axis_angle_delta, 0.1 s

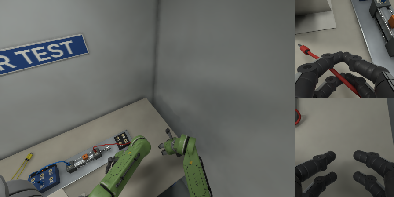R 428 -98 121, 37 21 -91, 50 -87 0, 26, tips 18 -21 146, 18 21 146, -18 21 146, -18 -20 146. L 292 203 107, -24 64 -73, 94 34 0, 0, tips 18 2 147, 18 -7 148, -18 -3 148, -18 6 147. Base. Camera 111 2 869, 68 2 -73, 3 -100 0

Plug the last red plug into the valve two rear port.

right position: 0.0 0.0 0.0; gripper: 2.6; thumb: 0.0 0.0 0.0; index: 0.0 0.0 0.0; middle: 0.0 0.0 0.0; ring: 0.0 0.0 0.0
left position: 1.1 2.1 1.8; rotation: 0.24 0.16 -0.96 2.3; thumb: 0.0 -2.8 -1.9; index: 0.0 4.2 -3.0; middle: 0.0 3.9 -2.9; ring: 0.0 -3.8 -2.7
base: 0.0 0.0 0.0
